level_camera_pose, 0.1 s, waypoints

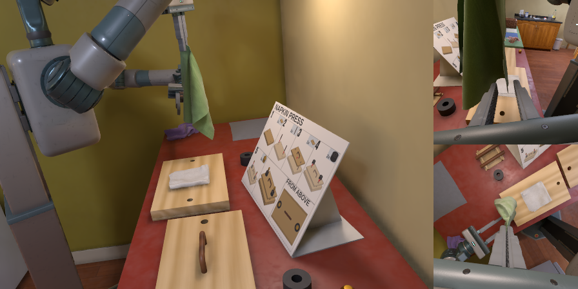R -134 104 1252, -1 100 0, -58 0 -81, 2. L -174 344 1282, 6 36 -93, -97 -21 -14, 34. Base. Camera 565, -5 36 93, 99 14 0
R467526563499600500442500419002 L456586570506536407403479486034 B500500500

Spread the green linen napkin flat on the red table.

R467526563499600500441500419000 L457587566506536407403479486034
